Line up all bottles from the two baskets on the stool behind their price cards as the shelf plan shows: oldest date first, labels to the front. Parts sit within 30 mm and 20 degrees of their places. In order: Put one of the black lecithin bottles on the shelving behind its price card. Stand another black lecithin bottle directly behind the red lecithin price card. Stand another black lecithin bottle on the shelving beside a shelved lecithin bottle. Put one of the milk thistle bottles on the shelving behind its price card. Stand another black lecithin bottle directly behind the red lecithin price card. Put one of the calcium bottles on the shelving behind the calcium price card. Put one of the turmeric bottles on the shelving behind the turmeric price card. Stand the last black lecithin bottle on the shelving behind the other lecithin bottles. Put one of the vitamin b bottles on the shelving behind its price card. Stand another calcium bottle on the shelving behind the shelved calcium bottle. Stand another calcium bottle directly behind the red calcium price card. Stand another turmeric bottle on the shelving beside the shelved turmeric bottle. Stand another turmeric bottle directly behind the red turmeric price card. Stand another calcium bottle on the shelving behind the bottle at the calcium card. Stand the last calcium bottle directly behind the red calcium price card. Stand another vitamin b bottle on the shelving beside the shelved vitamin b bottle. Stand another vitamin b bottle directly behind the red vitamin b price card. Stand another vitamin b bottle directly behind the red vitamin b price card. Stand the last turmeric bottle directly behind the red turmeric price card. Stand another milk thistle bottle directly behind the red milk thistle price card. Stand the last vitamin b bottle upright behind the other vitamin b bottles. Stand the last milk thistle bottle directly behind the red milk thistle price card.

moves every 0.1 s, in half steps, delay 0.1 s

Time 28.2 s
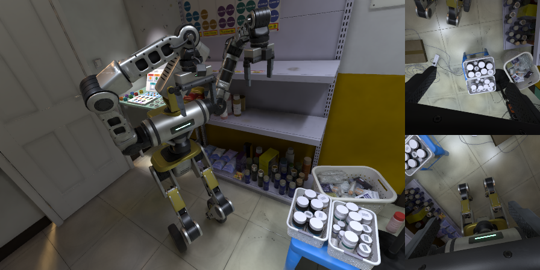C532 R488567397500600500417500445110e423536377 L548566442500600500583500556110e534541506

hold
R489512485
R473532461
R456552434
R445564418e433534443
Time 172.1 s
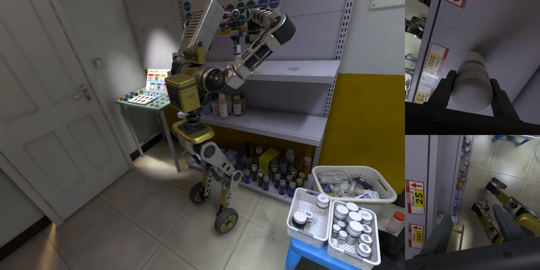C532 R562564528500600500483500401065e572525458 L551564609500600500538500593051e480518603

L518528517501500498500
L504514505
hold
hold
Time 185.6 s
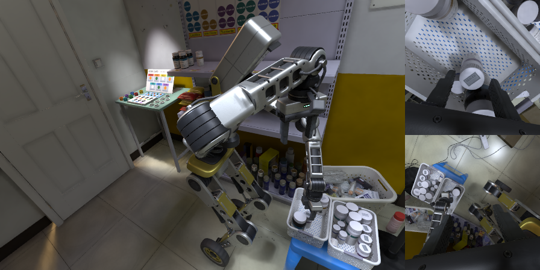C532 R556587366500600500402500482065e494547332 L603741403499600500492500400054e604634452

L500530500
hold
hold
hold
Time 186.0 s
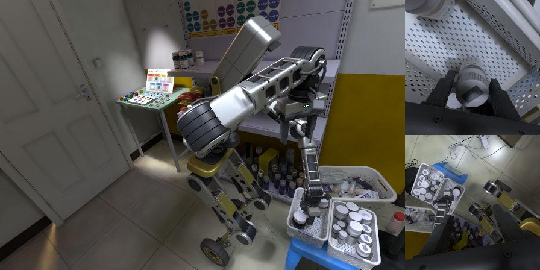C532 R556587366500600500402500482065e494547332 L602746403500600500492500400054e601637451

R500500500500500500506 L503500500500500500460
L503500500500500500460
L500500500500500500460
L498500501500500500490
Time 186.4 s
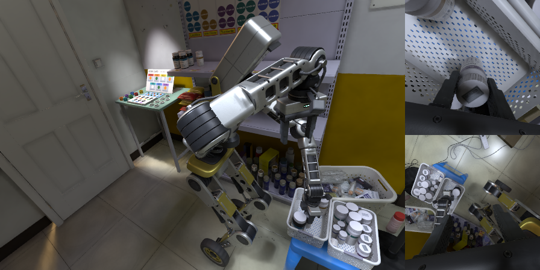C532 R556587366500600500402500482065e494547332 L603746403500600499492499400042e601637451

L500500500500500500490
L500500500500500500490
L500484500
L500456500
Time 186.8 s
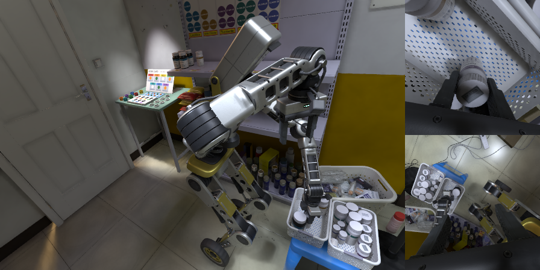C532 R556587366500600500402500482071e494547332 L603746403500600499492499400042e601637451

L502424499
L499394498e553418516
L500376500e553406518
L501368502e546406523
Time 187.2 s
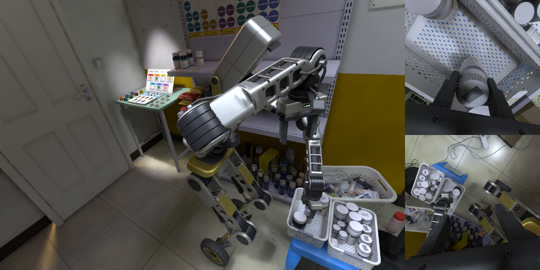C532 R556587366500600500402500482071e494547332 L603731403500600499492499400042e610625454

L498366504e538408529
L496366505
L494366509
L494366512
